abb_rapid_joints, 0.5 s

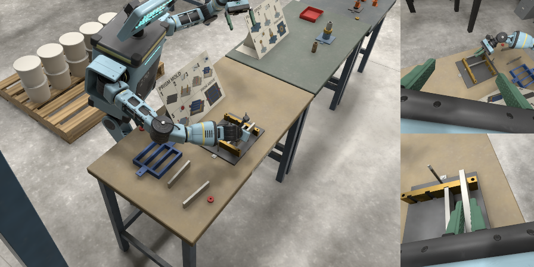R joints 88 23 -84 56 -58 46 -62, 650 -54 945, 22 75 -62, 96 -28 1, 12. L joints 95 57 -32 102 -80 84 -4, 499 276 1331, 53 -63 -57, -77 -64 0, 110. Torso joints 484. Base. Camera 879 -1332 2278, -24 65 -73, 93 36 1
T_ROB_R: MoveAbsJ [88.1,22.8,-84.3,56.2,-58.2,45.8,-62.4], vmax, fine, tool0;
T_ROB_R: g_MoveTo 11.9;
T_ROB_L: MoveAbsJ [95.1,57.3,-31.9,102.1,-80.0,84.5,-3.7], vmax, fine, tool0;
T_ROB_L: g_MoveTo 110.0;
Set_torso [483.8];
Set_base [0.0,0.0,0.0];

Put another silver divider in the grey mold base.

T_ROB_R: MoveAbsJ [86.1,21.3,-82.7,53.0,-57.1,46.5,-66.1], vmax, fine, tool0;
T_ROB_R: g_MoveTo 0.0;
T_ROB_L: MoveAbsJ [95.0,57.3,-31.8,102.2,-79.9,84.4,-3.7], vmax, fine, tool0;
